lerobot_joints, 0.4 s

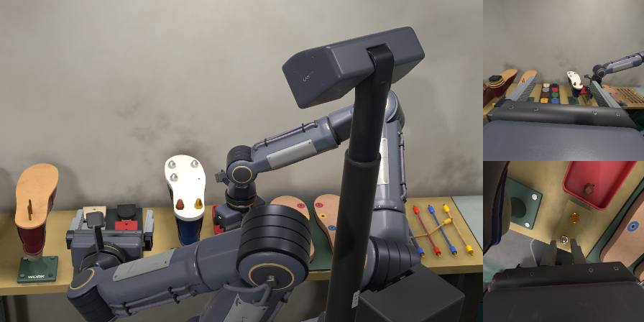R joints 26 48 47 104 -62 64 -127, 457 -159 55, 0 0 -100, -1 -100 0, 27. L joints 40 -31 -6 139 76 73 59, 321 224 373, 81 -59 -7, -59 -81 2, 110. Torso joints 511. Base. Camera -707 751 1207, 67 -52 -53, -60 -80 4
{"right_j1.pos": 25.9, "right_j2.pos": 48.2, "right_j3.pos": 46.8, "right_j4.pos": 104.2, "right_j5.pos": -62.3, "right_j6.pos": 64.0, "right_j7.pos": -126.8, "right_grip.pos": 25, "left_j1.pos": 39.8, "left_j2.pos": -31.1, "left_j3.pos": -5.8, "left_j4.pos": 139.4, "left_j5.pos": 75.7, "left_j6.pos": 72.9, "left_j7.pos": 59.3, "left_grip.pos": 100, "t1.pos": 510.7, "forward.pos": 0.0, "left.pos": 0.0, "turn_left.pos": 0.0}

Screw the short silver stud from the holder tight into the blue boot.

{"right_j1.pos": 25.7, "right_j2.pos": 50.5, "right_j3.pos": 44.6, "right_j4.pos": 104.7, "right_j5.pos": -65.0, "right_j6.pos": 61.5, "right_j7.pos": -125.3, "right_grip.pos": 25, "left_j1.pos": 39.8, "left_j2.pos": -31.1, "left_j3.pos": -5.7, "left_j4.pos": 139.4, "left_j5.pos": 75.8, "left_j6.pos": 72.9, "left_j7.pos": 59.3, "left_grip.pos": 100, "t1.pos": 510.7, "forward.pos": 0.0, "left.pos": 0.0, "turn_left.pos": 0.0}
